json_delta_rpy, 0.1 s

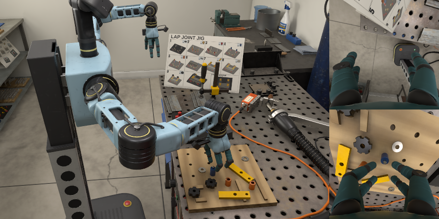R 432 -371 73, 13 1 -99, -8 100 0, 31, tips 18 -24 131, 19 24 131, -19 23 131, -19 -24 131. L 387 417 207, 0 0 -100, 0 -100 0, 112, tips 19 66 131, 19 -66 131, -19 -66 131, -19 66 131. Base. Camera 47 -1071 777, 22 82 -53, 96 -27 -1

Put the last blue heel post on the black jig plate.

{"right": {"position": {"x": -0.2, "y": 0.1, "z": -5.4}, "rotation": {"roll": -0.5, "pitch": 0.2, "yaw": 0.0}}}
